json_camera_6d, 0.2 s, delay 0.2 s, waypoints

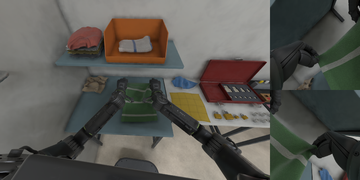R 112 -39 688, -2 -6 100, -2 -100 -6, 4, tips 13 34 103, 18 50 105, 4 50 105, -11 47 103, -23 47 92. L -62 -45 693, 7 -6 100, -8 99 6, 0, tips 14 -37 102, 18 -51 106, 4 -48 105, -10 -44 102, -23 -45 92. Base. Head 7 50. Camera 1456, 0 -64 -77
{"right": {"position": [0.112, -0.039, 0.688], "rotation": [-1.000, 0.023, -0.021, -0.021, -0.998, -0.061], "gripper": 0.004, "thumb": [0.013, 0.034, 0.103], "index": [0.018, 0.050, 0.105], "middle": [0.004, 0.050, 0.105], "ring": [-0.011, 0.047, 0.103], "little": [-0.023, 0.047, 0.092]}, "left": {"position": [-0.062, -0.045, 0.693], "rotation": [0.994, 0.085, -0.066, -0.081, 0.995, 0.064], "gripper": 0.000, "thumb": [0.014, -0.037, 0.102], "index": [0.018, -0.051, 0.106], "middle": [0.004, -0.048, 0.105], "ring": [-0.010, -0.044, 0.102], "little": [-0.023, -0.045, 0.092]}, "base": [0.000, 0.000, 0.000], "head": [0.122, 0.880]}

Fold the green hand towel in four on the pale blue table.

{"right": {"position": [0.114, -0.039, 0.747], "rotation": [-1.000, 0.016, -0.015, -0.015, -0.997, -0.073], "gripper": 0.000, "thumb": [0.014, 0.047, 0.098], "index": [0.017, 0.042, 0.102], "middle": [0.004, 0.047, 0.104], "ring": [-0.010, 0.045, 0.102], "little": [-0.024, 0.048, 0.092]}, "left": {"position": [-0.061, -0.044, 0.752], "rotation": [0.994, 0.088, -0.070, -0.082, 0.994, 0.078], "gripper": 0.000, "thumb": [0.014, -0.048, 0.098], "index": [0.017, -0.040, 0.101], "middle": [0.004, -0.045, 0.103], "ring": [-0.010, -0.045, 0.102], "little": [-0.023, -0.045, 0.092]}, "base": [0.000, 0.000, 0.000], "head": [0.123, 0.879]}
